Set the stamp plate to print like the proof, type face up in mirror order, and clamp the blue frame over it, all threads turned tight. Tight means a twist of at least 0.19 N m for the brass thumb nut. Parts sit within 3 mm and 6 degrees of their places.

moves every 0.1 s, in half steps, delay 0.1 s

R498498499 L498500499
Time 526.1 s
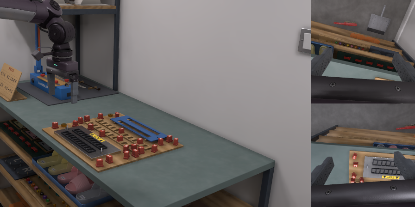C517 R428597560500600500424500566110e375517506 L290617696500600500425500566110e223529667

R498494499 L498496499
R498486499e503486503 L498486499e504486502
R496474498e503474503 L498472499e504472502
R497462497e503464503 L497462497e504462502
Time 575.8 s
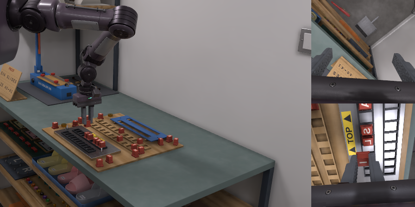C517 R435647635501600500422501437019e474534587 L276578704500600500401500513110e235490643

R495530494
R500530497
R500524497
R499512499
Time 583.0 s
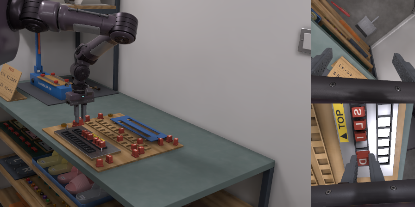C517 R428647639501600500423500436019e474540595 L276578704500600500401500513110e235490643

R504530496
R499528499
R499522499
R499512496
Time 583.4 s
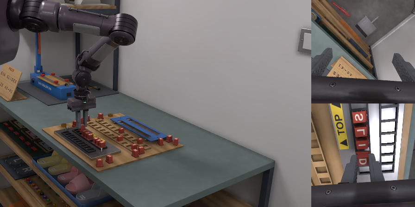C517 R429653639500600500422500437019e473541595 L276578704500600500401500513110e235490643

hold
R499500499
hold
hold
hold
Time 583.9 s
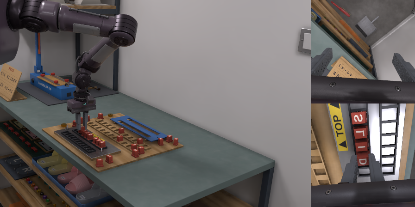C517 R429654639500600500422500437019e473542595 L276578704500600500401500513110e235490643

R499502499
R499504499
R499506499501498499500
R500508497
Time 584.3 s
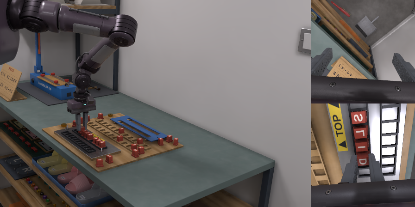C517 R429655639501600500422500437019e473542596 L276578704500600500401500513110e235490643

R500510497500500500500
R500510500
hold
R499500499
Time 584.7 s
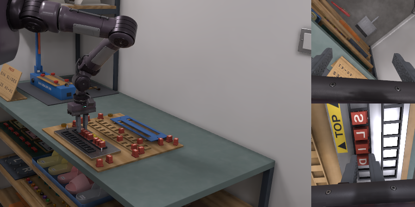C517 R430657639501600500423501437019e473543596 L276578704500600500401500513110e235490643

hold
hold
R499500499500500500512
hold
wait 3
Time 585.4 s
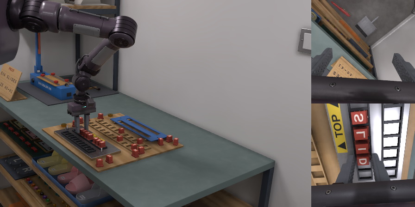C517 R429658639501600500423501437031e473544597 L276578704500600500401500513110e235490643

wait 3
R500474497
R500454500
R499462514
R496478535500498500500
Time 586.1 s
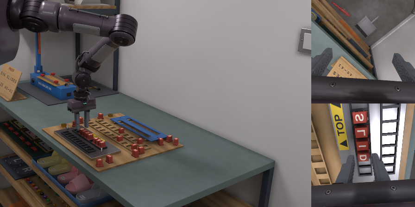C517 R430653639501600500423501437031e473541595 L276578704500600500401500513110e235490643

R494490569500494500500
R493498604500492500500
R492500624500494500500
R490498631500494500500
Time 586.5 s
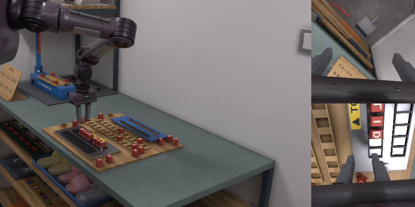C517 R429650651501600500425501434031e472546605 L276578704500600500401500513110e235490643

R491498626500492500500
R492498609500492500500e459520587
R492504576e466512564
R497512545501498499500e475510541
